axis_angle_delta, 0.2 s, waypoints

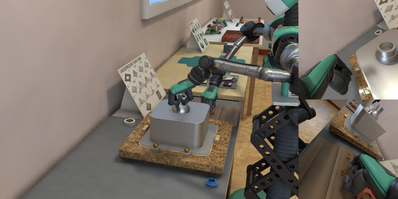R 363 -121 788, 1 0 -100, 26 97 0, 10, tips 17 29 106, 18 65 108, 6 43 74, -9 40 66, -21 39 60. L 421 415 1003, 1 0 -100, -100 -9 -1, 0, tips 22 -44 81, 17 -48 125, 6 -43 75, -10 -40 66, -22 -38 60. Base. Camera 144 1618 1513, 29 -89 -36, -95 -31 0

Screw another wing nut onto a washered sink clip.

right position: -0.2 0.1 -1.0; rotation: 0.01 0.00 1.00 1.4; gripper: 1.0; thumb: 0.0 0.0 0.0; index: -0.1 -0.1 -0.1; middle: 0.0 0.0 -0.1; little: 0.0 0.0 0.0
left position: 0.1 0.0 0.0; rotation: -0.82 -0.30 -0.48 0.8; thumb: 0.0 0.0 0.0; index: 0.0 0.0 0.0; middle: 0.0 -0.1 0.1; ring: 0.0 0.0 0.0; little: -0.1 0.0 0.1
base: 0.0 0.0 0.0
